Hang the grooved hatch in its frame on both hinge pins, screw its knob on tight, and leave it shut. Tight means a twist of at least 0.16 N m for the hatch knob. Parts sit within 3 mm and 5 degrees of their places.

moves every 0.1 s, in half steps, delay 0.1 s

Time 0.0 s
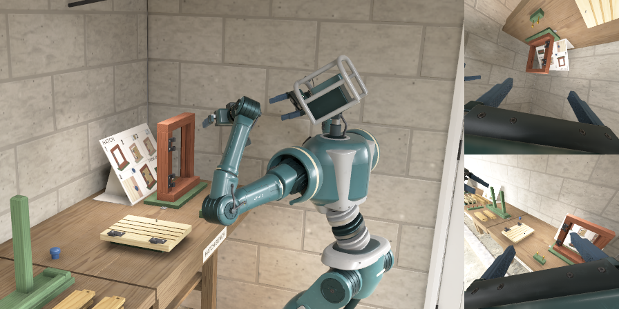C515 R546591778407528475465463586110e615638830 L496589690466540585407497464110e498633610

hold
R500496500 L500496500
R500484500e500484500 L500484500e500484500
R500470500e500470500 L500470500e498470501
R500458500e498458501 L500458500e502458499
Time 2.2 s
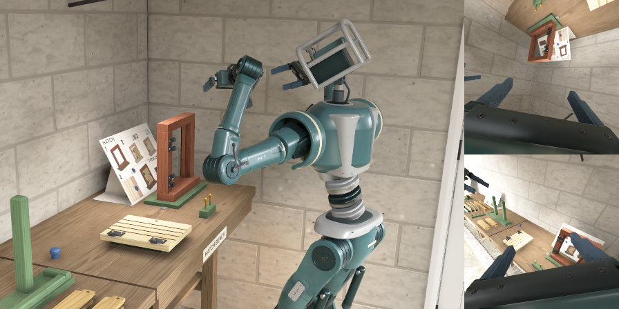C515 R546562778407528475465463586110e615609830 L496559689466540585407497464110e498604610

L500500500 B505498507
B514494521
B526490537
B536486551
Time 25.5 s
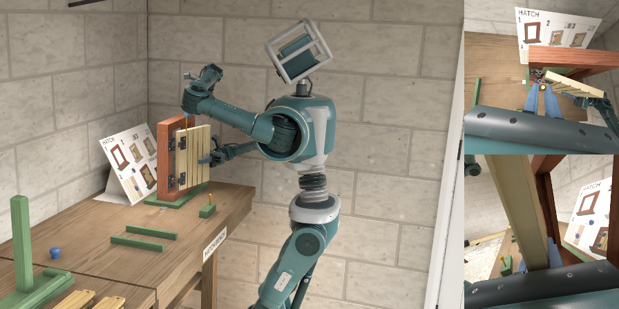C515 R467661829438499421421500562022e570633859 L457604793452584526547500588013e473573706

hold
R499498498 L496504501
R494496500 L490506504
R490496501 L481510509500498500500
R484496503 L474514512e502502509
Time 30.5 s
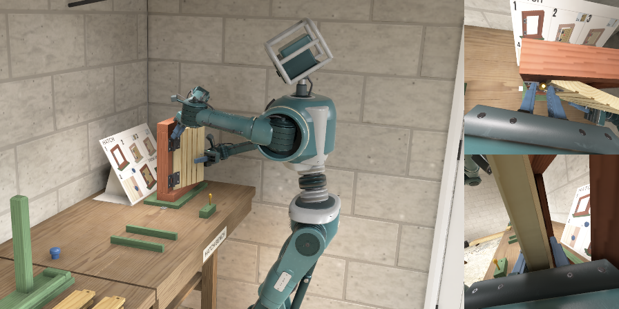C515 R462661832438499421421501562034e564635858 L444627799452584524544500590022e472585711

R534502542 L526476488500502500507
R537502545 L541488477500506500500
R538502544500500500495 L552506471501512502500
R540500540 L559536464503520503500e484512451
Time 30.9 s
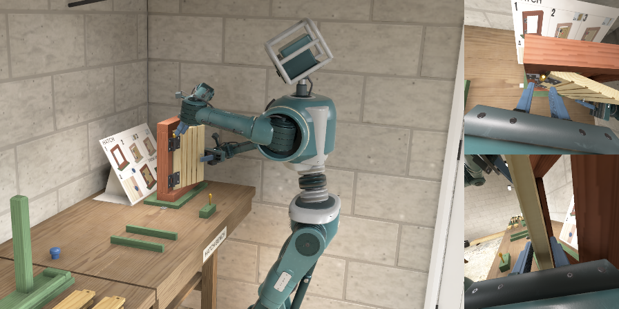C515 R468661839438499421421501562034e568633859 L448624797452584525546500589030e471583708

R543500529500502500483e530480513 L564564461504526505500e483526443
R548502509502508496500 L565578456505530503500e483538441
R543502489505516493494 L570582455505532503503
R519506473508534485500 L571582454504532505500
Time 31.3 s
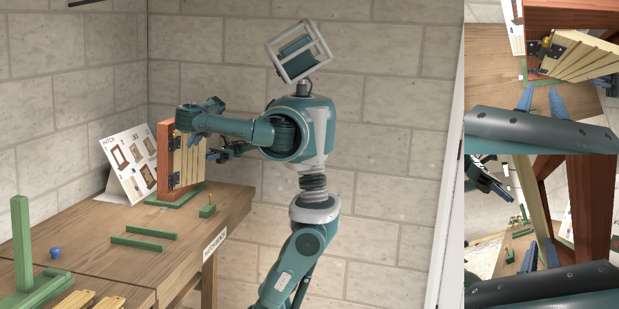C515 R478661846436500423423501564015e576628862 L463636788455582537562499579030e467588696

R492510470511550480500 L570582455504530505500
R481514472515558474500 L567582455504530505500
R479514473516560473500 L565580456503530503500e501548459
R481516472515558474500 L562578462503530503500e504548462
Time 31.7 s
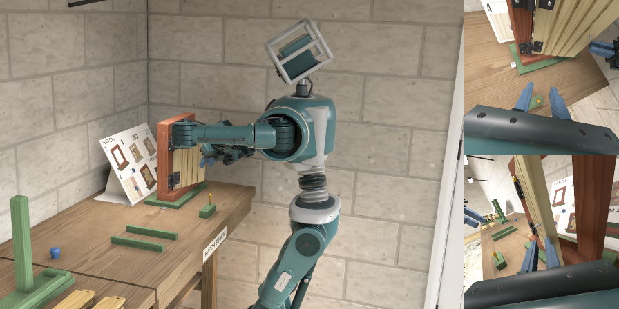C515 R478663840415516449449504586015e591618865 L478654778462579549579499562033e466600686

R478520472513552475500 L552574471505526503500e507548468
R469520482507534481500 L528566489504516502500
R455518494501514489500 L504556507500508500500
R442518503498502494500 L492540515499504498500
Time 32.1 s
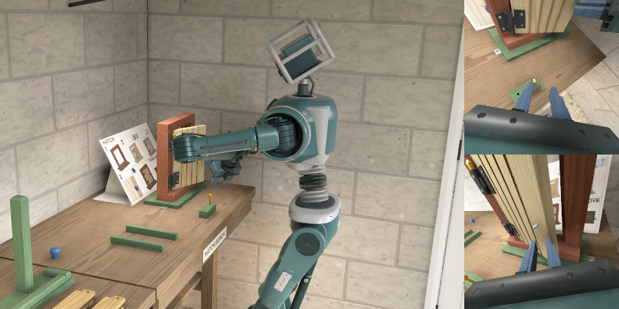C515 R477664839407534486485499599018e598626860 L490668773470576557588500547033e467610680

R437514510 L491524514
R451498511 L497508508
R456498501
R459500493
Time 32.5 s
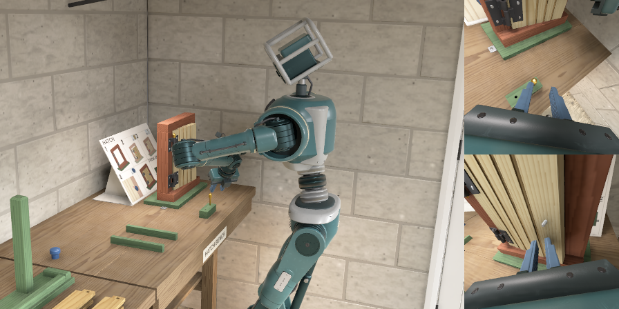C515 R464666840408537489489500599015e586629861 L489676775471577557589500545033e468614682

R462500493
R472500495
R482500497
R500500494
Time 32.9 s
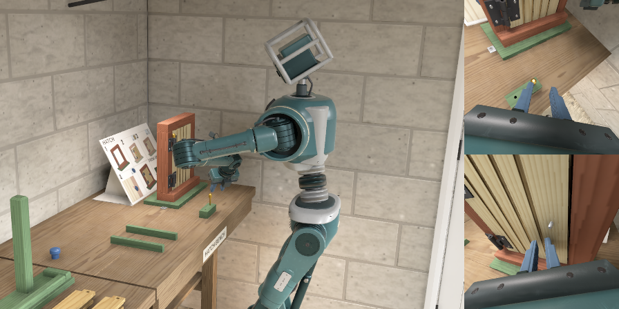C515 R458666839408537489488500599015e580630861 L489676775471577557589500545033e468613682

R518498490
R542498487e541502496
R560498487e559498494
R556500488e551494495
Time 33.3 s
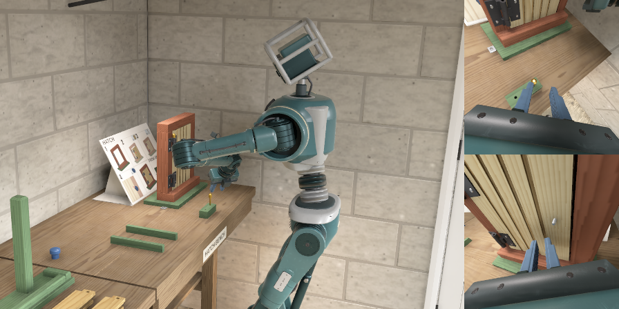C515 R462666837408537489488500599014e584631861 L488676775471577557589500545033e468613682

R537500491e536494495
R517500496e519498497
R506500500
hold
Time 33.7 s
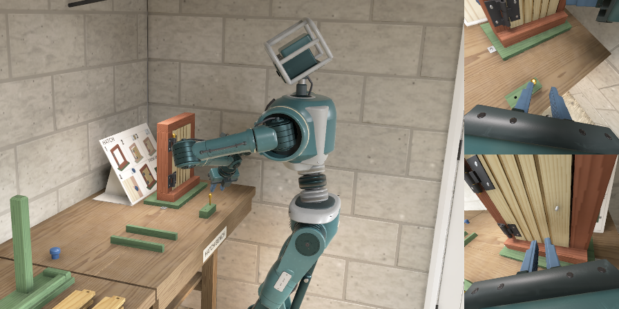C515 R470666836408537489488500599014e592630860 L489676775471577557589500545033e468613682

R500500500
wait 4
R500502500
hold
hold
hold
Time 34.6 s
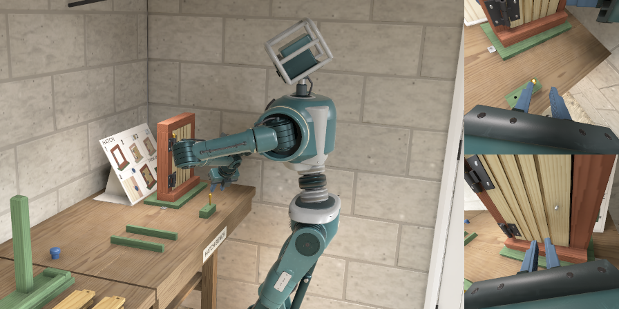C515 R471666836408537489488500599014e593630859 L489676775471577557589500545033e468613682

L493508498
L485516498
L479522497
L477524498
L484524503
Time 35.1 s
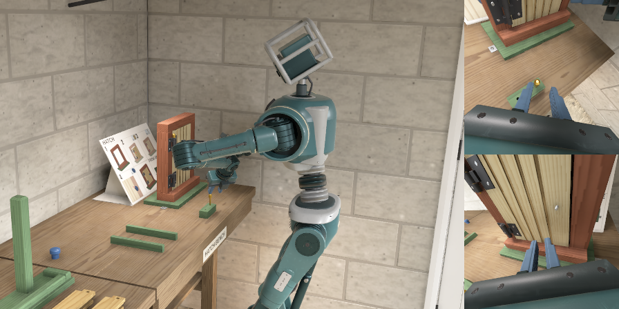C515 R471666836408537489488500599014e593630859 L486679775471577557590500545033e468614680

L489522509e501506507
L494516511e501504510
L495510510e501504507
L498506504e501504504
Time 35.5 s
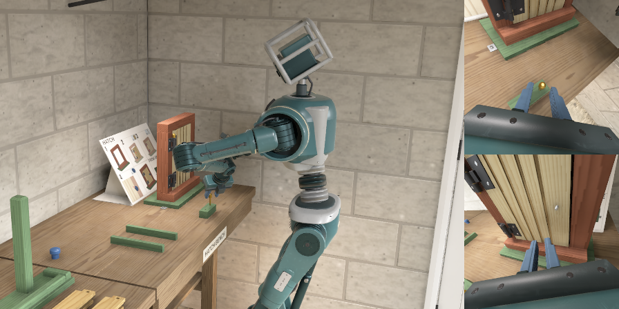C515 R471666836408537489488500599014e593630859 L483683776471577557590500545033e469616681

Le500502500
L500500500
L500500500500500500475
hold
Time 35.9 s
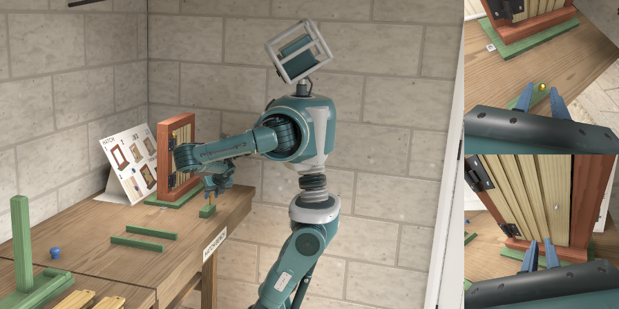C515 R471666836408537489488500599014e593630859 L483684777471577557590500545033e469617682

L500500500
hold
hold
hold
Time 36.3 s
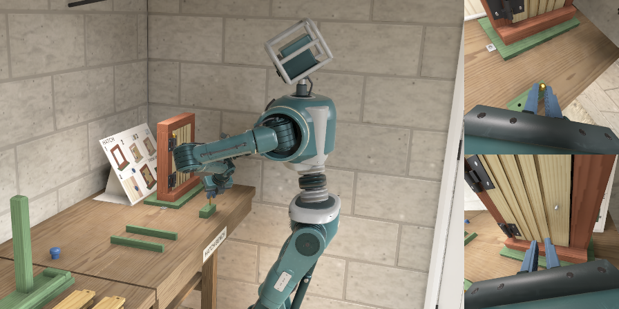C515 R471666836408537489488500599014e593630859 L483684777471577557590500545013e469617682

L500500500500500500495
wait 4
L500492500
L500484500
L500472500
L500460500
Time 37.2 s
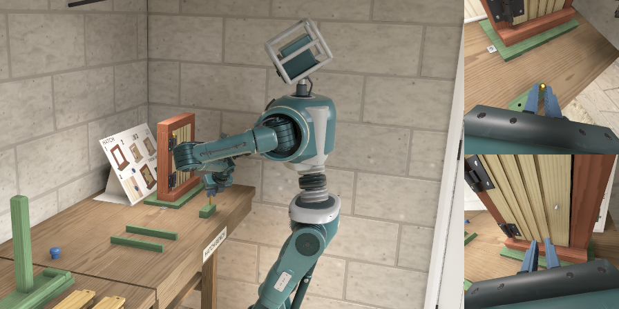C515 R471666836408537489488500599014e593630859 L483682777471577557590500545013e468616682

L494454502500496500500e493468504
L485456507500490500500e494470511
L475460517500482500500e496478522
L466462525500474500500
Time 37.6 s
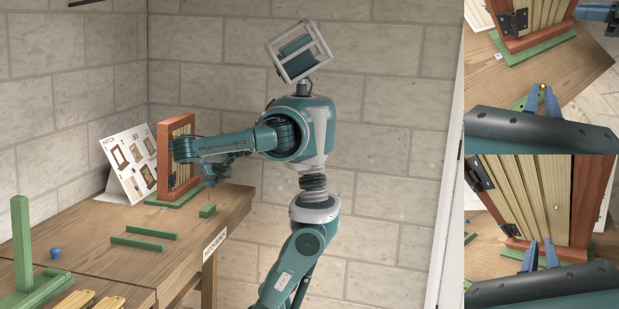C515 R471666836408537489488500599014e593630859 L481672778468577556587500549013e467610682

L458464528499468498500
L457464530497466500500
L457466530498464501500
L456466528500464500500
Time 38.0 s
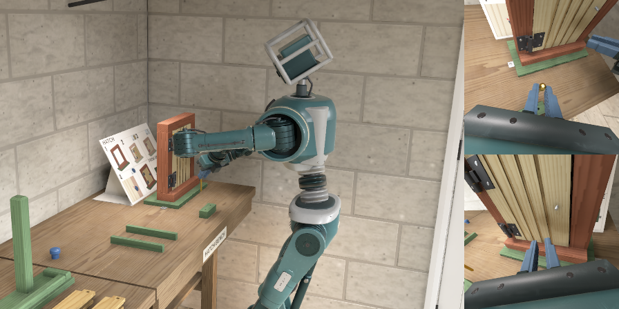C515 R471666836408537489488500599014e593630860 L472664784456577546573501569013e467607690

L454466529500466500500e505480546
L454466529500466500500
L457466530498464501500
L458466528497466500500
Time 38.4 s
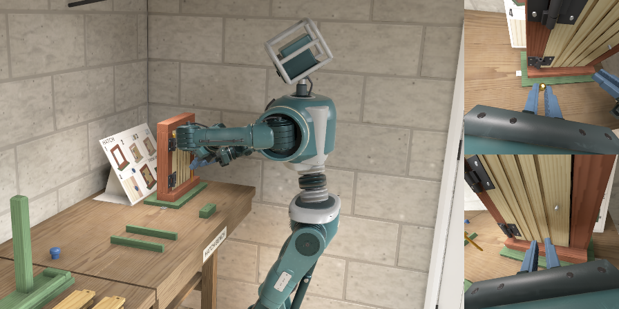C515 R471666836408537489488500599014e593630859 L462657790445577532552501586013e468604701

L457468527500470500500
L456472525500472500500
L455480521500480500500
L458486518500490500500
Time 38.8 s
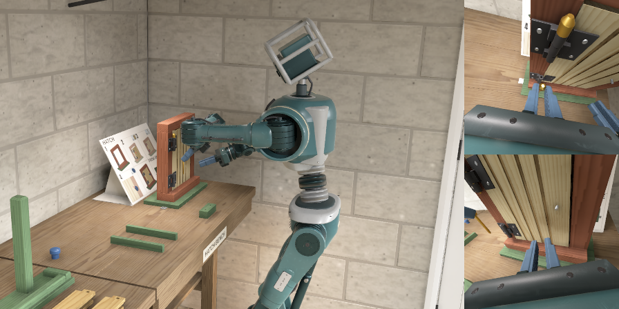C515 R471666836408537489488500599014e593630859 L453650796440578519531501595013e472602712

L466492513
L478496508
L490498504
hold
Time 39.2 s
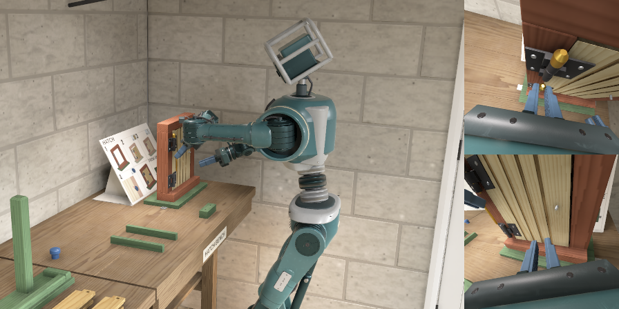C515 R471666836408537489488500599014e593630859 L446649798439578517529501596013e473601715

hold
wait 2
L496504501
L493506504
L488508505e502496509
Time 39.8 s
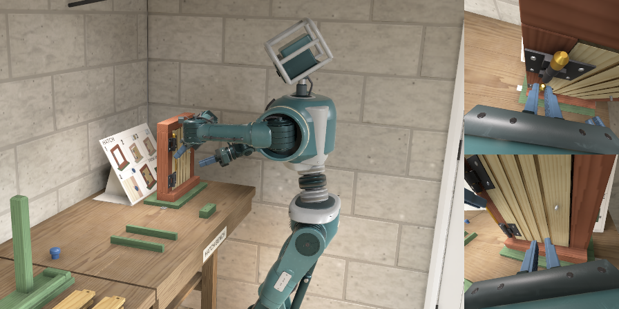C515 R471666836408537489488500599014e593630859 L446649798439578517529501596013e473601715

L488510505
L491512502
L494512500
L497510500
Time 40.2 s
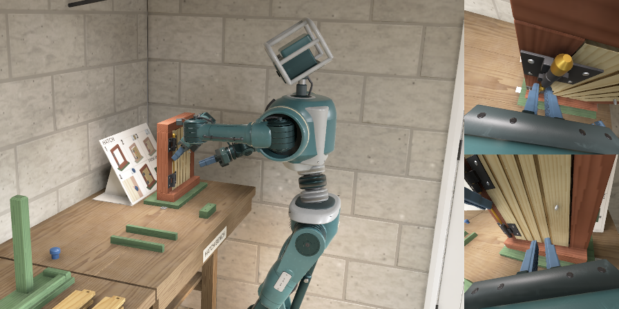C515 R471666836408537489488500599014e593630860 L443651799439578517529501596013e473601715

L498508501
L501506502
hold
hold
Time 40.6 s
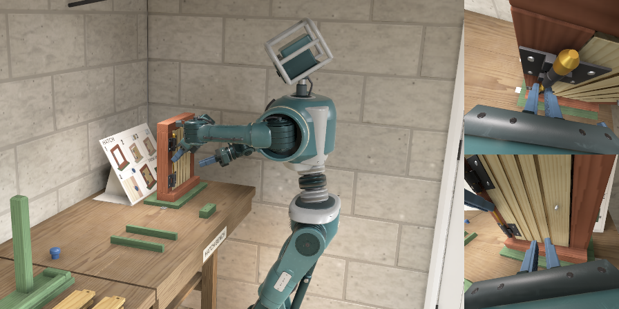C515 R471666836408537489488500599014e593630860 L443653799439578517529501596013e473602716

hold
L500506500
L500516500
L500524500
L500528500
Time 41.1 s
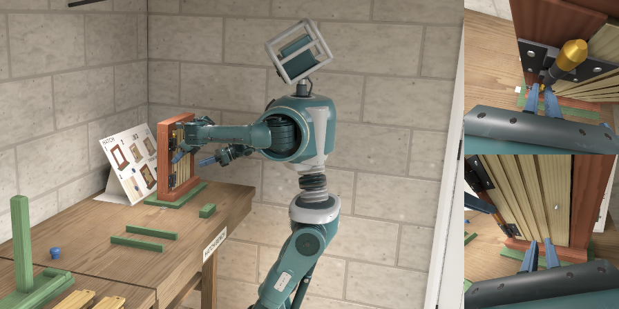C515 R471666836408537489488500599014e593630860 L443655799439578517529501596013e473603716

L499532498
L500534500
L500532500
L499530498
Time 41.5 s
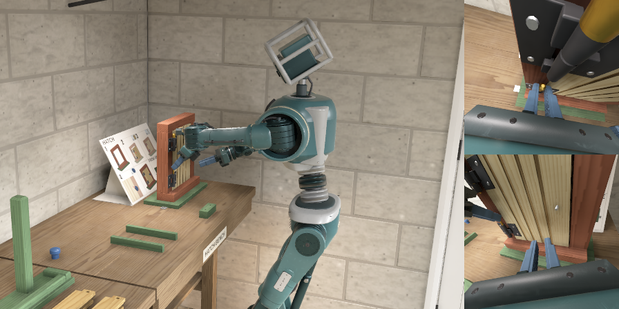C515 R471666836408537489488500599014e593630860 L443662799439577517529502596013e474607716

L499524498
L499516498
hold
hold
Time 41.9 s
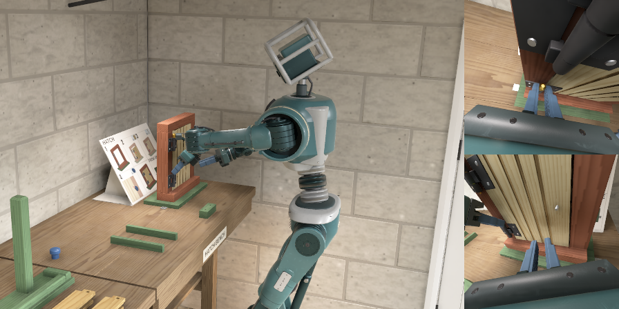C515 R471666836408537489488500599014e593630860 L443666799439577518529501596013e475610716

hold
L497506500
L497510500
hold
hold
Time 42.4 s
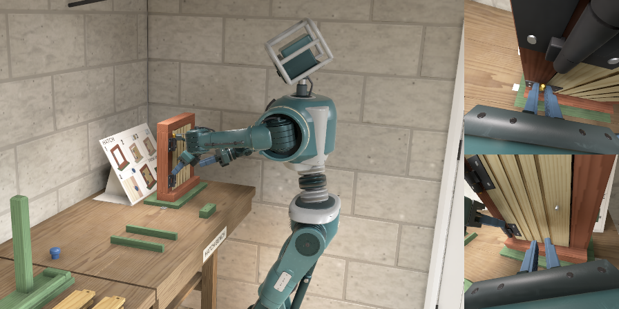C515 R471666836408537489488500599014e593630860 L443667799439577517529501596013e475610716

hold
L499506498
R500502500500500497505 L497502500500498497510e500494503
R507500496498504494500 L497502500500498497509
R518500493494510487518 L500498500
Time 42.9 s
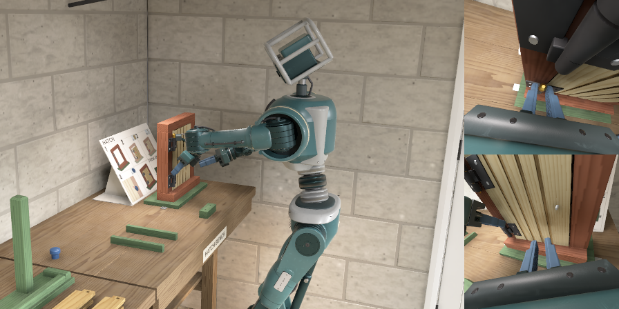C515 R471666836408538489488500599019e592630860 L443667799439578517528501596021e475610716

R529502488489520478500 L507496499
R534504484487528469520 L509492498500500500504
R528510481487534466500 L519482494
R521512479488536465517 L528474486500502500505
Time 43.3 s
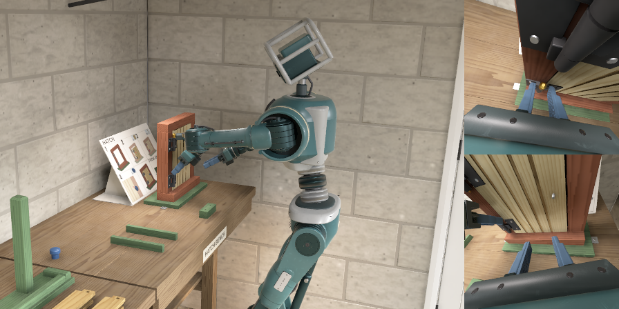C515 R477667833416554500506509599046e594629860 L444666798439578517528501596026e475609716

R518512481492536467500e455558473 L532472467
R519510486498536467503 L525474444499504498500
R525504492502536472500 L514480416497506497500e469478418
R527498495506532476500 L503486391499508496500
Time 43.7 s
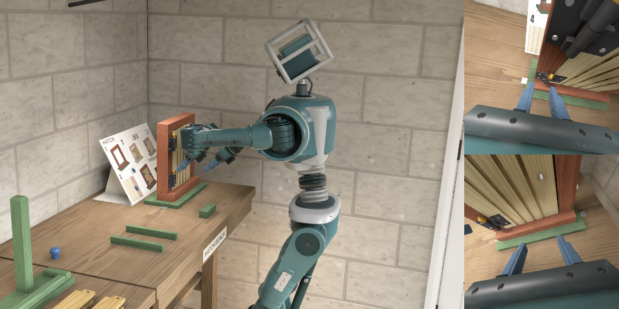C515 R482669829433572518535509593060e585640855 L451660789440578518531501595030e471607709

R526496499506524482500 L500490378499508496500
R520494501505518488500 L497492375496510495500e488484373
L497492375496510495500e499480368
L496492374499510496500e514482363
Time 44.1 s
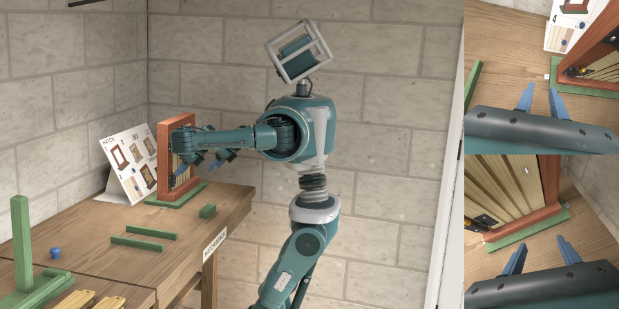C515 R486668828446578531550501586060e577646851 L451657763444580521538501593030e466603683

L496492374499510496500e528484359
L496492374496510495500e542480363
R501500502 L495492375496510495500
L496492376499510496500
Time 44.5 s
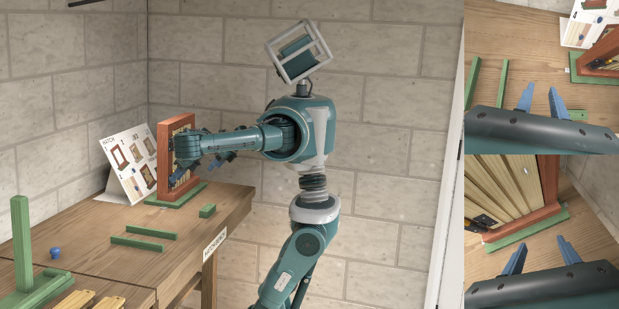C515 R486668828446579531550500586060e576646851 L451656739448582524543501590030e472599653

L496492379499508496500
L496490389497508497500
L497494418497506497500
L498496449499504498500
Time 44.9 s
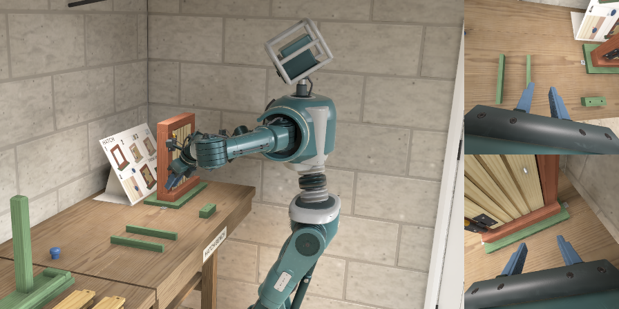C515 R487668829446578531550500586060e576646851 L450653711453584527550500587030e490597626

L499498474
hold
L499502498
hold
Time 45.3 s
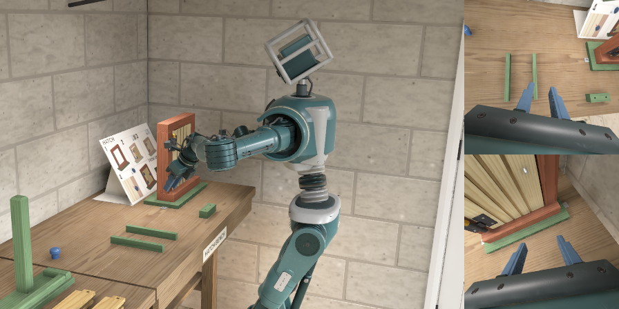C515 R487668829446578531551500586060e576646851 L450653706454584528551500586030e497596620

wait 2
B500501501
B501504504
B502508508
B504512513
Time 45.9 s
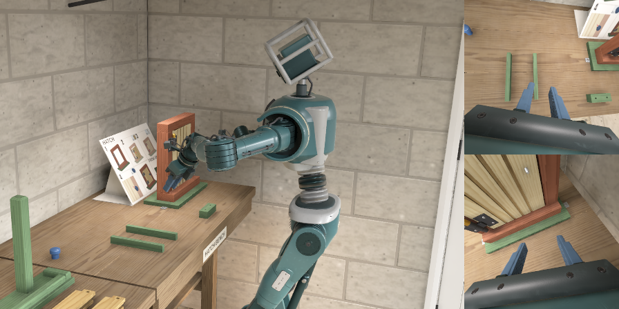C515 R486668828446578531550500587060e576646850 L450653705454585527551500586030e497596620

B505515518
B506519523
B507522526
B509526530
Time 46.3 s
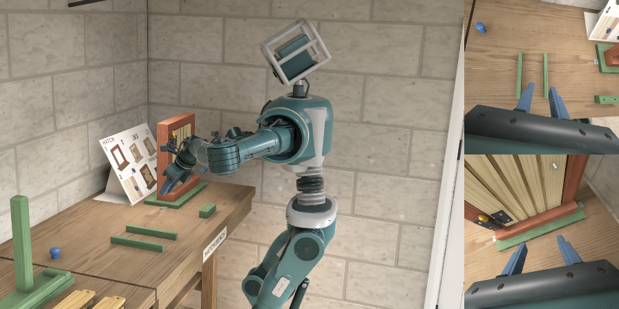C515 R477668818445579528546500589060e566646845 L448653693453585525546500589030e499596610

B510529533
B510531536
B510533539
B511535541
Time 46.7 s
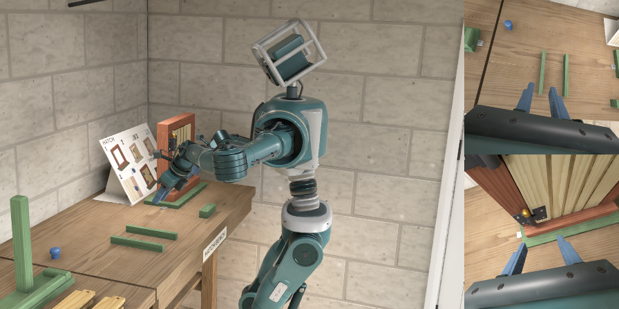C515 R462668797442579522536500593060e547646833 L445653670451585520537500593030e504596593

B511537543
B511538543
B512538544
B512538545
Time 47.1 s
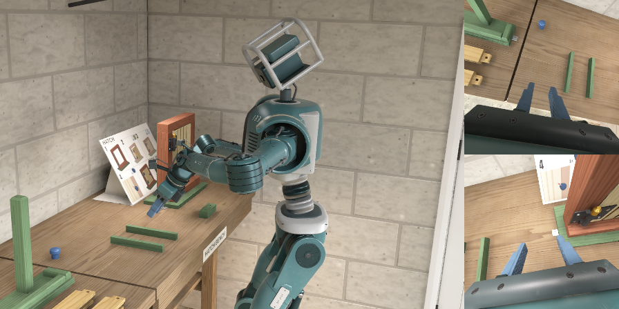C515 R448668772440579516526500597060e526646815 L445653644449585514527500596030e514596571

B512538545
B512538544
B511537543
B511535541
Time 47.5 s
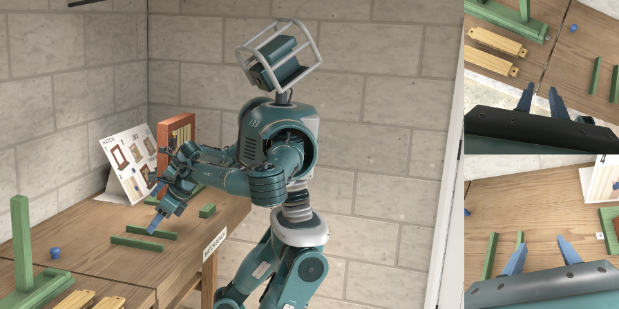C515 R434668740439579508512500599060e506646793 L449653613447585507513500599030e527596550

B510533539
B510531536
B509529533
B509526530
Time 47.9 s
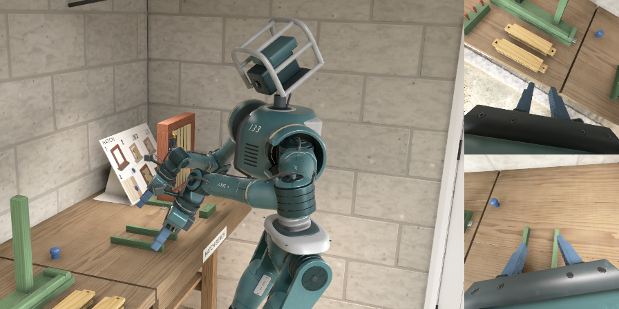C515 R426668710438579500500500600060e491646772 L456653586447585501501500600030e541596533

B507523527
B506519523
B505516518
B504512514
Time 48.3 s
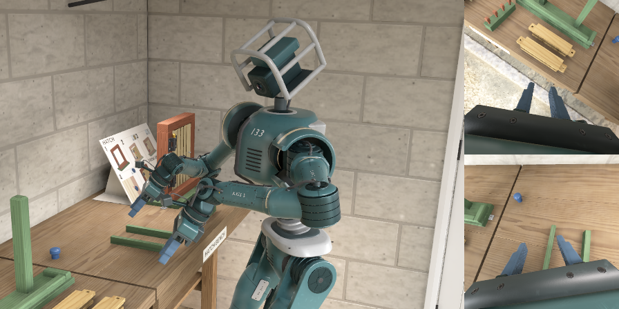C515 R422668685438579494490500600060e482646756 L464653565447585496491500600030e552596522

B503508509
B502504504
hold
hold
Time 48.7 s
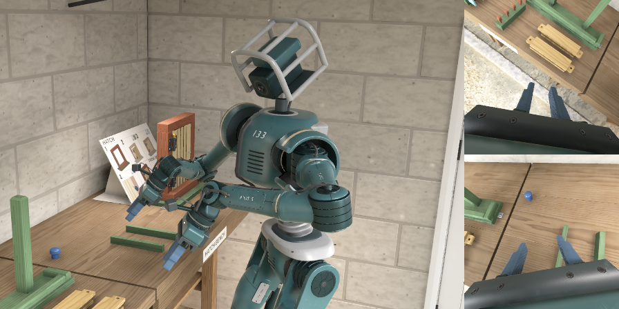C515 R421668677439578492488500599060e479646750 L467653558447584494488500599030e556596518

hold
hold
R499500498
R489502496
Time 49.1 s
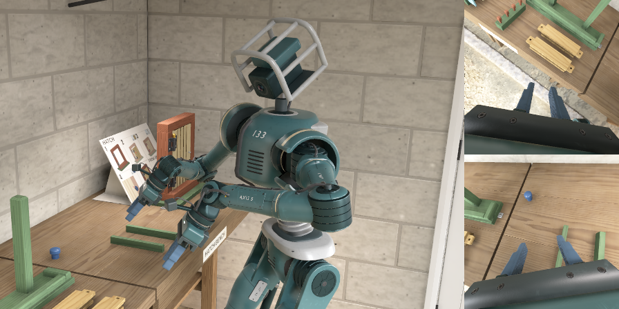C515 R421668678439578492488500599060e479646750 L467653558447585494488500599030e556596519

R473506494
R451508487
R428510481
R410510475
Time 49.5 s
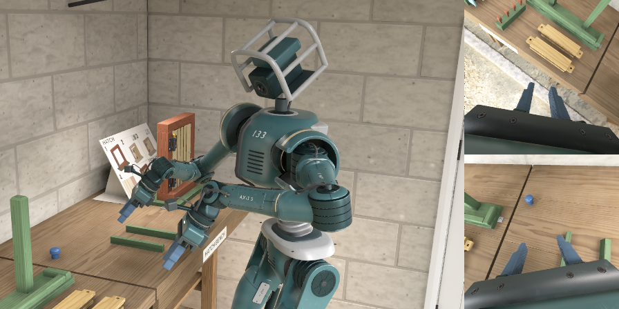C515 R413669675439579492488500599060e477646747 L467653558447585494488500599030e556596519

R400512473e457506445
R396516471e457504439
R397522473500498500500e460498439
R401530475e462496441
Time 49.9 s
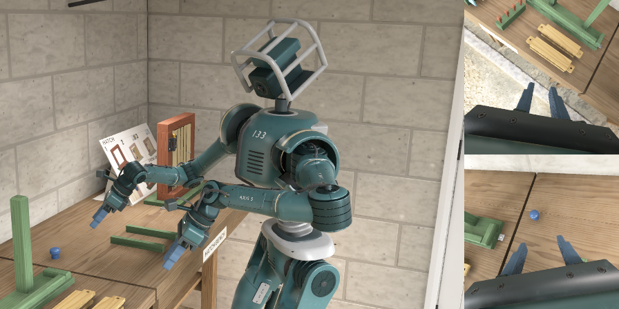C515 R394672670439579492488500599060e467647735 L467653558447585494488500599030e556596518

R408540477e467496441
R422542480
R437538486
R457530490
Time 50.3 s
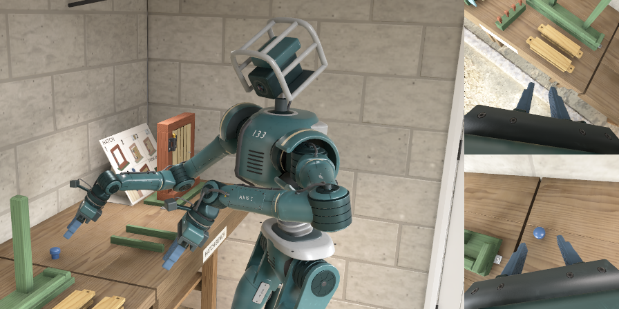C515 R374680665439579492487500599060e460646723 L467653558447585494488500599030e556596518

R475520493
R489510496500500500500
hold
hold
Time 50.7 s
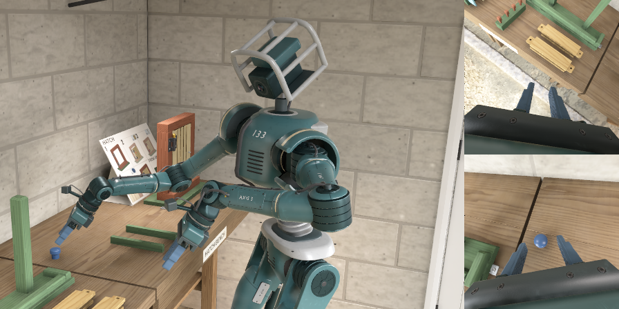C515 R368685664439579492487500599060e458645717 L467653558447585494488500599030e556596518

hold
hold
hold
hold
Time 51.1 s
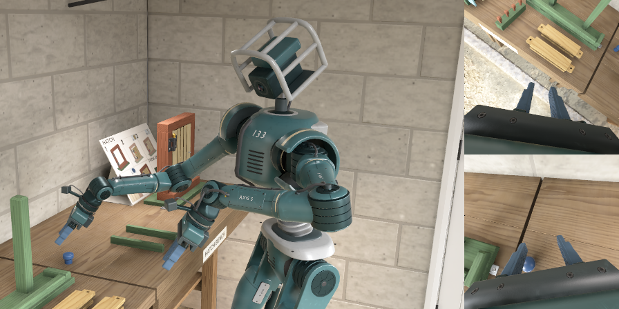C515 R368685664439579492487500599060e458645717 L467653558447585494488500599030e556596519

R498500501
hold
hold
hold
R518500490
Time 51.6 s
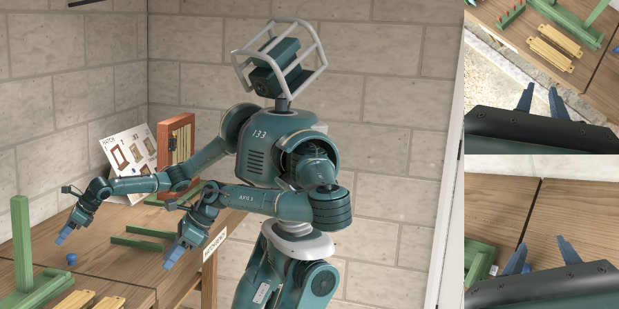C515 R368685664439579492487500599060e457645717 L467653558447585494488500599030e556596519

R537500478
R556502467
R565502459
R559500462
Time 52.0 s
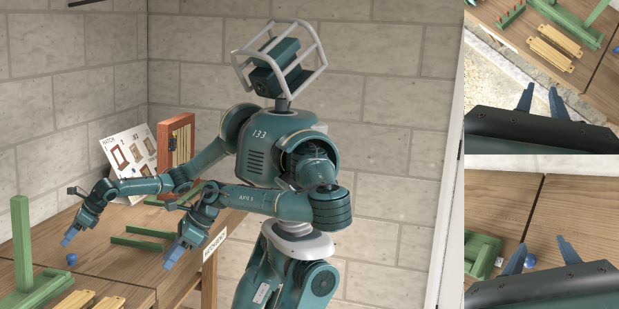C515 R375685660439579492487500599060e460647718 L467653558447585494488500599030e556596519

R543500473
R524502485
hold
hold
